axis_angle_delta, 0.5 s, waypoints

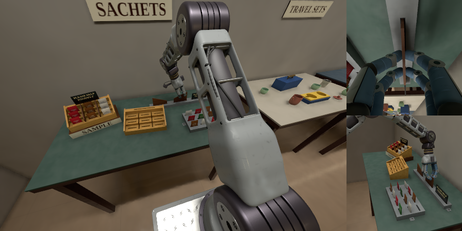R 970 -82 75, 0 -37 -93, 100 -1 0, 0, tips 18 -8 146, 18 7 146, -18 7 146, -18 -7 146. Camera 306 168 527, 71 -20 -68, -27 -96 0

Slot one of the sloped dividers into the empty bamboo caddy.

position: -1.4 2.9 8.7; rotation: 0.01 -0.02 1.00 8.5; thumb: 0.0 1.8 -1.0; index: 0.0 -2.8 -1.6; middle: 0.0 -2.8 -1.6; ring: 0.0 2.8 -1.6
